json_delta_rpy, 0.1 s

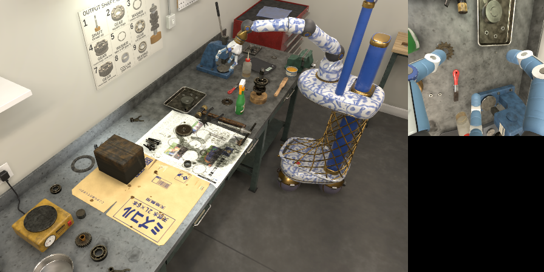R 568 461 270, 35 26 -90, 87 -45 21, 99, tips 0 -57 147, 50 29 147, -50 29 147. Base. Camera -318 2015 1248, 42 -63 -66, -83 -56 1

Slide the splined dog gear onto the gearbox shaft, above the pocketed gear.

{"arm": {"position": {"x": 16.7, "y": 12.3, "z": 0.1}, "rotation": {"roll": 1.5, "pitch": -2.1, "yaw": -0.2}}}
